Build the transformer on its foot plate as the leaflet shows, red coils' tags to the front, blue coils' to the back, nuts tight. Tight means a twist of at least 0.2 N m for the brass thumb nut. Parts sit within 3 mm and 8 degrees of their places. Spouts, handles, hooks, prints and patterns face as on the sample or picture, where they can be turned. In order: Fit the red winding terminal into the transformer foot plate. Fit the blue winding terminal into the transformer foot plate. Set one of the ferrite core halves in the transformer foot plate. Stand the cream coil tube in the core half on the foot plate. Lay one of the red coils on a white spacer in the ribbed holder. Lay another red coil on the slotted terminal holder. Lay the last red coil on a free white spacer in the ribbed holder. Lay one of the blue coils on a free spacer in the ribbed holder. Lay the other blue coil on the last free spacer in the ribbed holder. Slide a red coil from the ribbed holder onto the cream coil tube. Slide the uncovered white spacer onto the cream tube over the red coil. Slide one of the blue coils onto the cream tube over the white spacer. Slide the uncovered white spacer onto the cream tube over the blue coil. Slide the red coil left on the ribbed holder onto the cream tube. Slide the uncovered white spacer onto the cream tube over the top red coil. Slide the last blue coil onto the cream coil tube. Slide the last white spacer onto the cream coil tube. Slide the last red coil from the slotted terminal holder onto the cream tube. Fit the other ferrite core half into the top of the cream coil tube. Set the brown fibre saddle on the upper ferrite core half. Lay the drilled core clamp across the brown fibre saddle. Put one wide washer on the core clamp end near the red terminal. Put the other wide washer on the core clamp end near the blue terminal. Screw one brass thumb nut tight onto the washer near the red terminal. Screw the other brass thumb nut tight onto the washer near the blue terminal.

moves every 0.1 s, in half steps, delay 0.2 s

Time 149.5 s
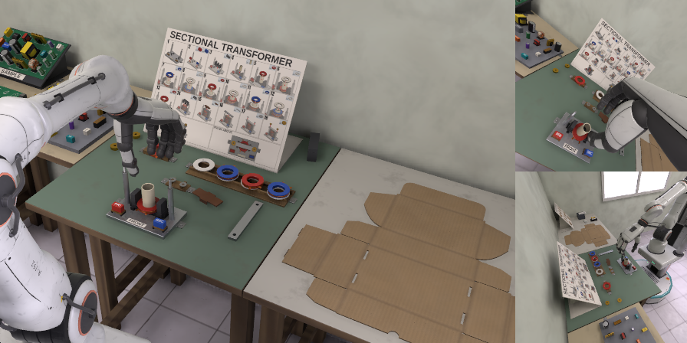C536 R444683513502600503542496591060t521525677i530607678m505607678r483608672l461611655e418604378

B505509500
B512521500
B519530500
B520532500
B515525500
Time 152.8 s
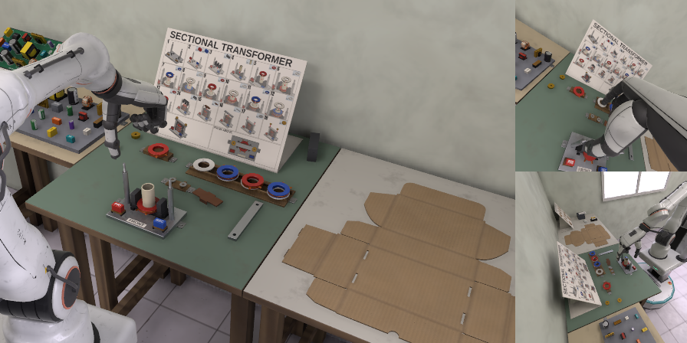C536 R437680529500600505563496578065t521510677i521630679m508562606r486557595l470555585e409602397

R518512514504538501500t500502500i500489500
R518514514504536501500t500501500i500490500
R519514516504536501500t500501500i500491500
R518512515504536501500t500502500i500495500
R518512514504536501500t500500499r500500499
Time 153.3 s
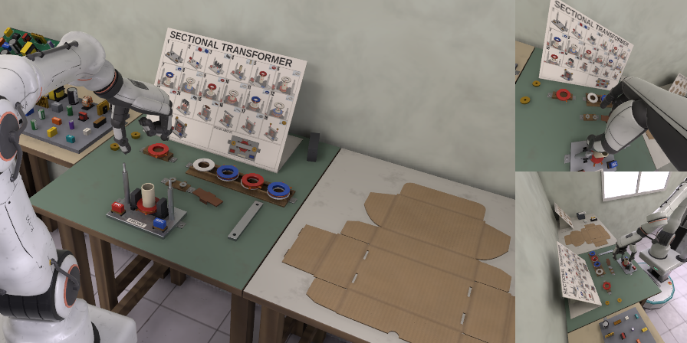C536 R442684534499600508586496551048t521519677i522614678m508562606r486557595l470555585e411600408

R518512514504536501500t500505499i500494499m500500498r500501497l500500499
R518514514504536501500t500499500i500499500m500500499r500500499l500501500
R518514515503536499500t500501501l500500501
R518514515504536500500m500500501r500500501l500500501
R518514515504536500500t500501500
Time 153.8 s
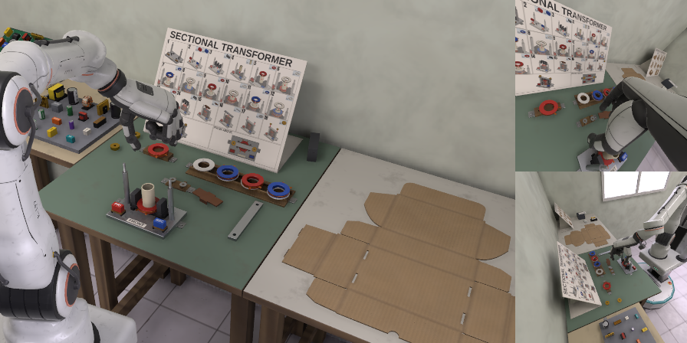C536 R447688538501599513598497518042t521522676i522609678m508562605r486557593l470556584e412599421

R518512514504536500500
R518512514504536500500
R518512514504536500500
R518514515504536500500
R516514515503536497500
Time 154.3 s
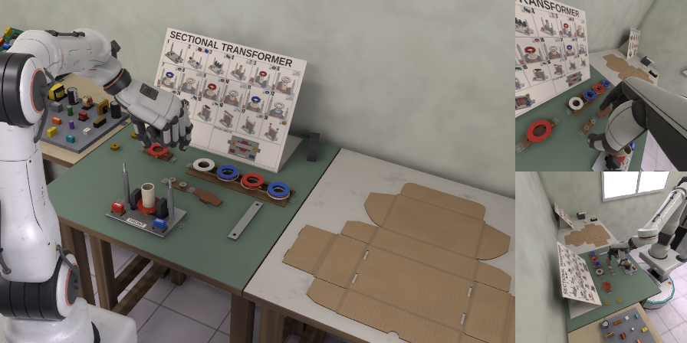C536 R452692542506599516598497482043t522522677i522610678m508561605r486557594l470556585e412600436

R516512515503536497500
R518512515505536498500
R518512514505536498500
R518514514503536497500
R518512515503536497500
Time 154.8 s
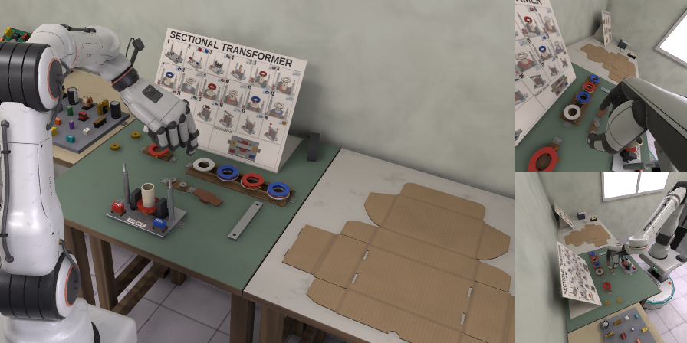C536 R457695547513598517586497449043t522522677i522610678m508562605r486557594l470556585e413604452

R518512515503534497500
R516512515503534497500
R516514515503536497500
R518514515503536497500
R519512516503536497500
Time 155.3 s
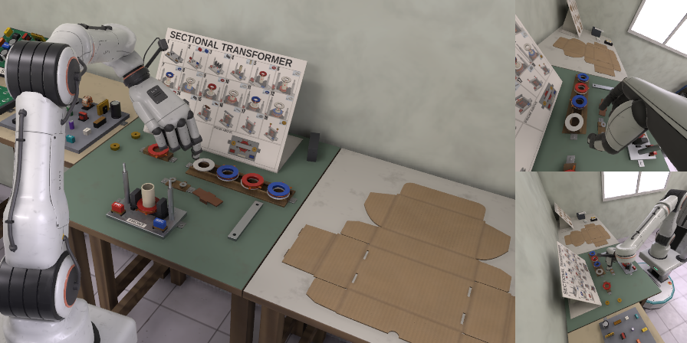C536 R462699551522597514563497423043t521522677i522610678m508562605r486557594l470556585e416611468

R518512515504536495500
R518512515504536495500
R518512515501536496500
R517514517501534496500
R517514517502534494500
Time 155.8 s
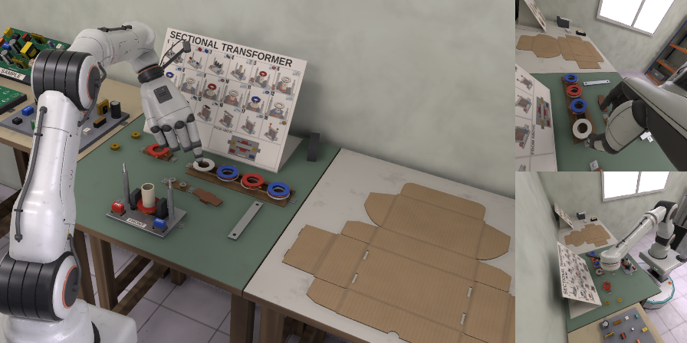C536 R468702556529595507532498405043t521522677i522610678m508562605r486557594l470556585e420623483

R518514515502532494500
R516516513501530496500
R512522509501520498500
R507526505501510498500
R502520501
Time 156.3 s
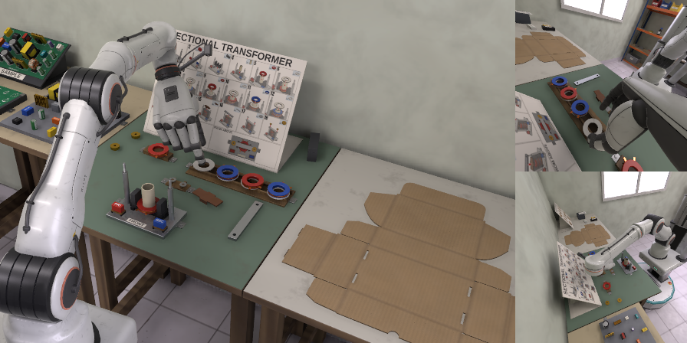C536 R472707560534594498501498400043t522522677i522610678m508562605r486557594l470556585e426638494

R501512498
hold
hold
hold
hold
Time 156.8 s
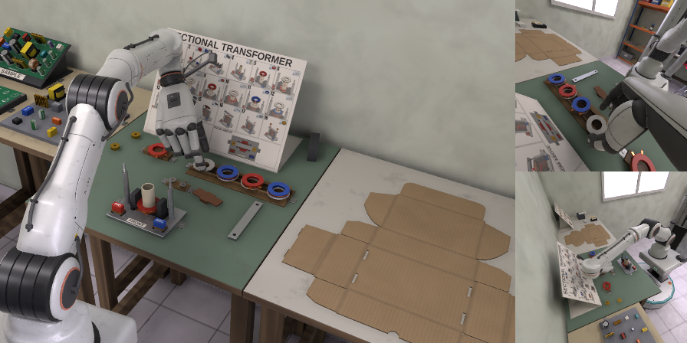C536 R473711560535594497498498400043t521522677i522610678m508562605r486557594l470556585e426639495

hold
hold
hold
R501498496
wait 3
R499512497502500501500
R499524497
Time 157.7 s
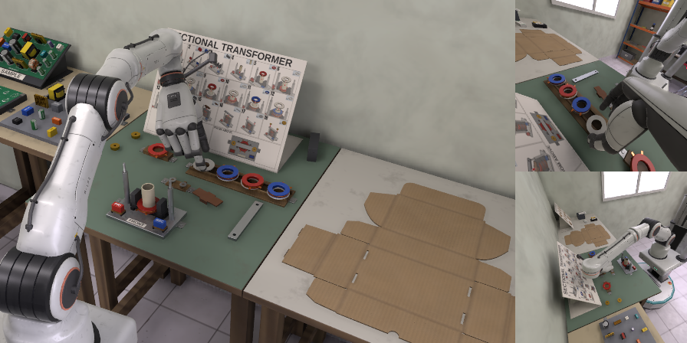C536 R473711560535594497498498400043t521522677i522610678m508562605r486557594l470556585e426639495

R501524498
R500516500
R501508498
hold
hold
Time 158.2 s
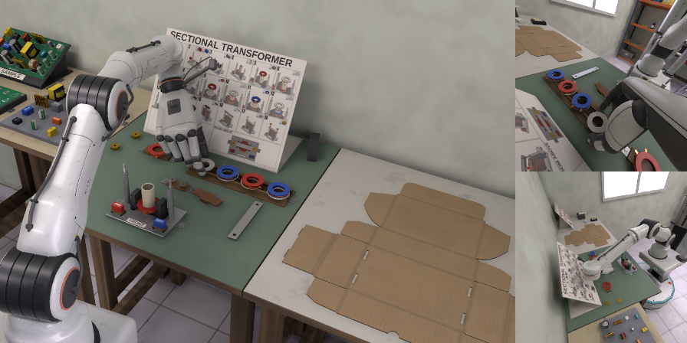C536 R472716560534594498498498400043t521522677i522610678m508562605r486557594l470556585e426640495

hold
Rt500504500i500497500
Rt500506500i500494500
Ri500499500
Rt500505500
Rt500504500
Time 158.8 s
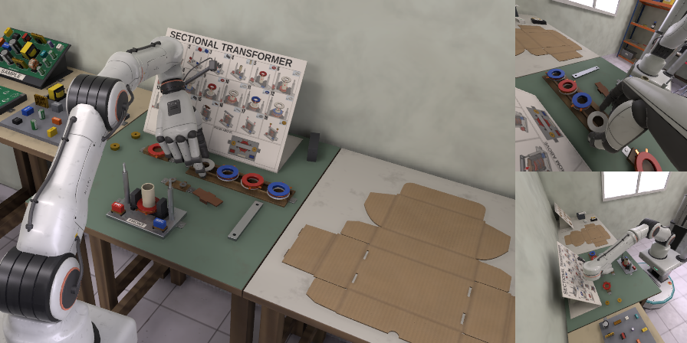C536 R473717560534594498498498400037t522527677i522609679m508562605r486557594l470556585e426639495

Rt500504500
Rt500504500
Rt500504500
Rt500504500
Rt500504500
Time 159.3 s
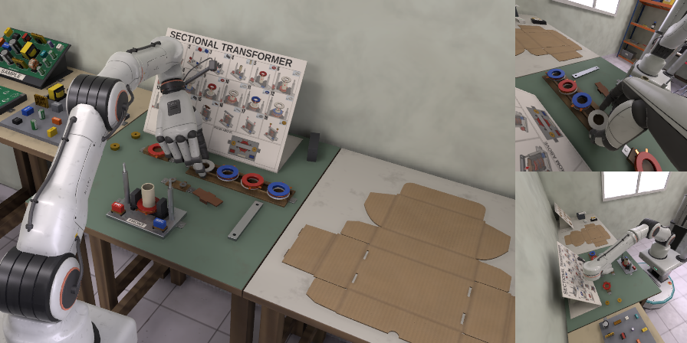C536 R473717560534594498498498400032t522533677i522610678m508562605r486557594l470556585e426639495

Rt500501499i500496499
Rt500504499i500493499m500500496r500501496l501500497
Rr500500496l501500496
Rm501500495r500500496
Rm501500495r500500496l501501496
Rr500500496
R500496500m500500496r500501496l500501497
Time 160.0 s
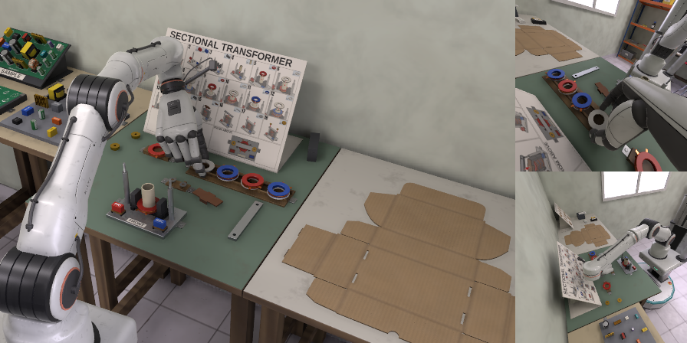C536 R473717560534594498498498400031t522533677i521608678m509562601r486557590l470556581e426639495

R500484500m500501496l500501497
R501468498
R498442493t500505499r499502498
R493424484501498498500
R481422465501496498500
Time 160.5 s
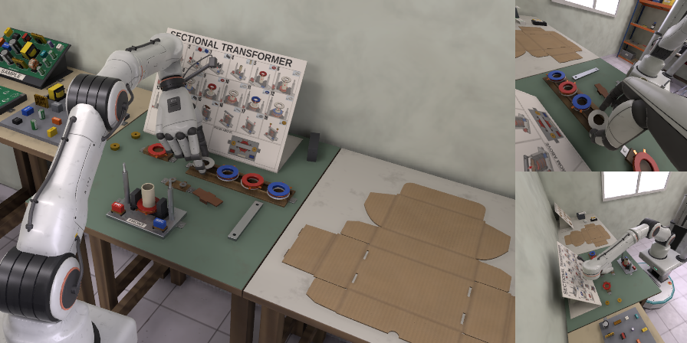C536 R472712560534594498498498400031t521533677i521607678m509563594r486558585l470557577e426637494

R469432443500494500500
R457450423500492500500
R451470412498492499500
R448482407496492500500
R448486407497492501500
